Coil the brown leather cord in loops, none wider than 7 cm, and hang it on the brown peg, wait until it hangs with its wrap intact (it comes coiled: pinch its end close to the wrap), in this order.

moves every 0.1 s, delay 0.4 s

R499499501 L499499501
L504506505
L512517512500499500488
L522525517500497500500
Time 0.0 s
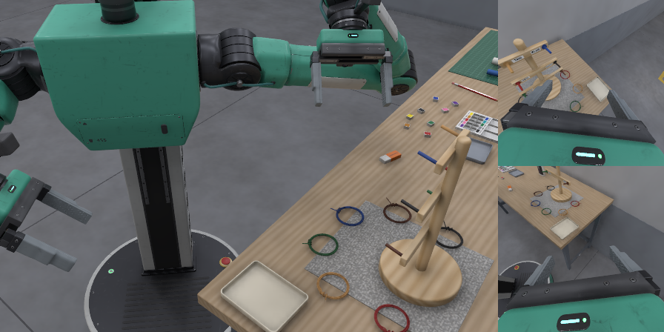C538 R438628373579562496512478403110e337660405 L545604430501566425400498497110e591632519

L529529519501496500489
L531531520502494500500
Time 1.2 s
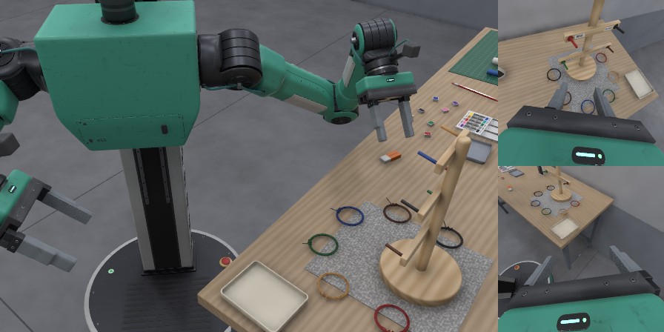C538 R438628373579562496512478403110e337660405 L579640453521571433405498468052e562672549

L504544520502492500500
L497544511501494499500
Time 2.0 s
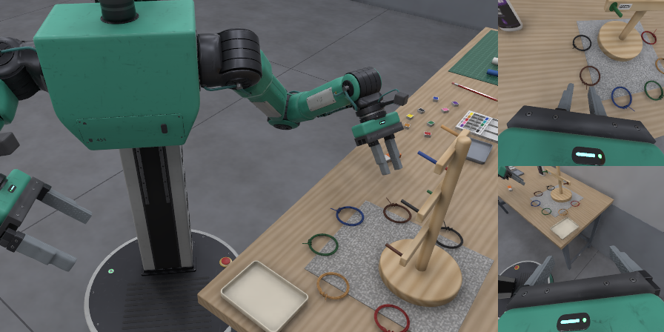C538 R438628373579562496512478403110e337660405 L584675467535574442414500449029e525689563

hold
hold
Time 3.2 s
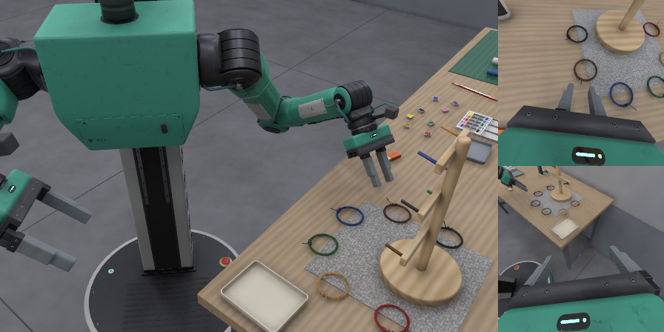C538 R438628373579562496512478403110e337660405 L581679466534574442414500449029e521691563

L503511494
L501507497500500500500
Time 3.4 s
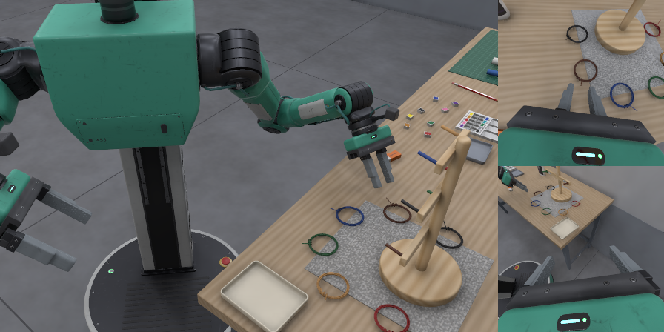C538 R438628373579562496512478403110e337660405 L582681464534574442414500449029e522692561

L500503499
hold
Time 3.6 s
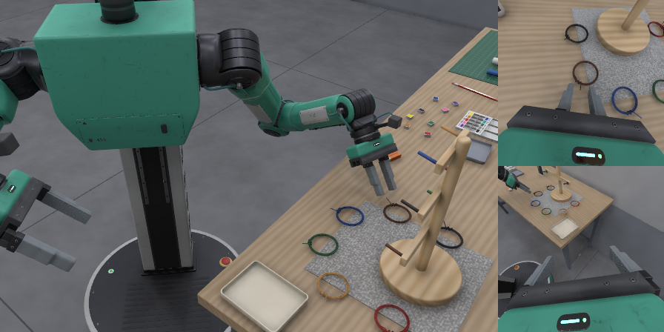C538 R438628373578562496512478403110e337660405 L583684461535574443415500448029e522693559

L500499501
L500499501500500500471
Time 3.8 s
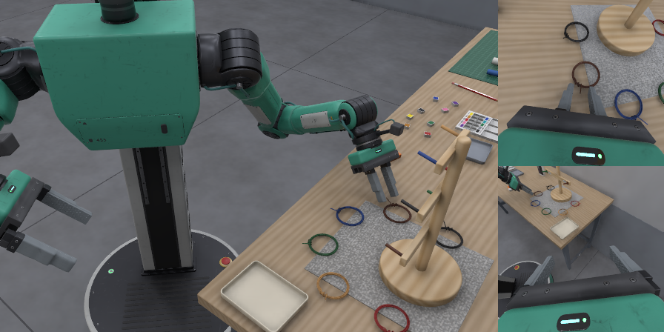C538 R438628373579562496512478403110e337660405 L584687460535574443415500448029e522694559

hold
hold
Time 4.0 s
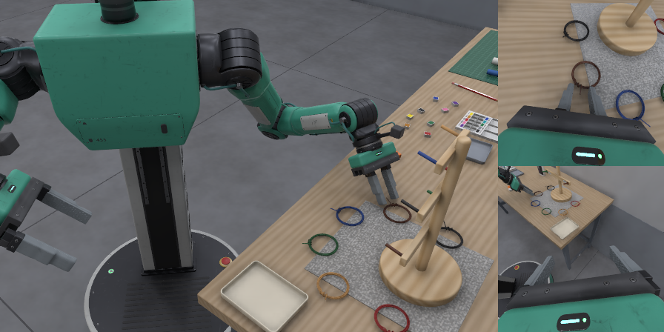C538 R438628373579562496512478403110e337660405 L584687459535574443415500448029e522694559

hold
hold
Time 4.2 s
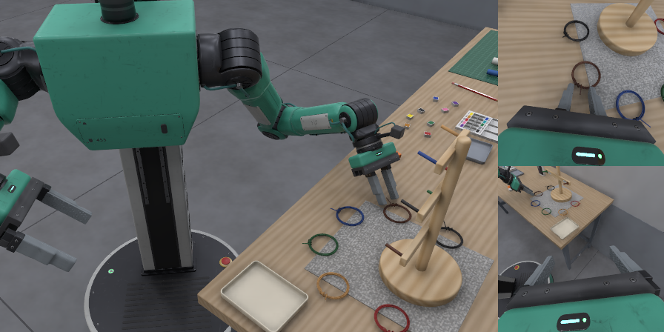C538 R438628373579562496512478403110e337660405 L584687459535574443415500448028e522694559

hold
hold
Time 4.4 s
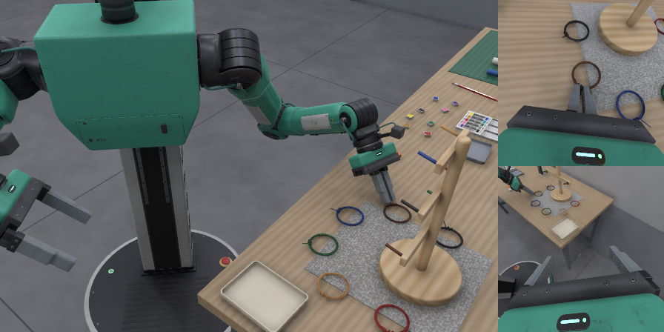C538 R438628373579562496512478403110e337660405 L584687459535574443415500448000e522694559

hold
hold
